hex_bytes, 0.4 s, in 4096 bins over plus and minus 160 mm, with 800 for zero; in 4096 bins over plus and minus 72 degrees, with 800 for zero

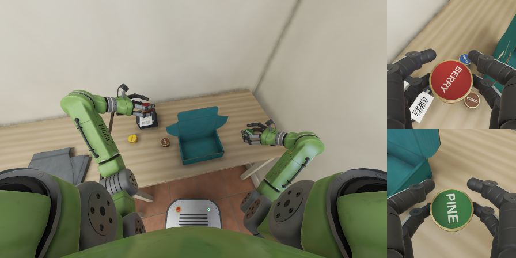R 286 580 371, -57 57 59, 72 0 70, 40, tips 18 -28 146, 18 28 147, -18 31 147, -18 -31 147. L -220 455 441, 63 57 53, 64 0 -77, 40, tips 18 28 146, 18 -28 146, -18 -31 147, -18 31 147. Base. Head 0 56. Camera 729, 0 83 56, 100 0 0

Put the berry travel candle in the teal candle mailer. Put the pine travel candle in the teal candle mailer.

8047F87FF800800800AED8008008008008008008007F97F38008008007FC7FF7F8800800800AFB8008008008008008008008008008008008007AF7B1812800800
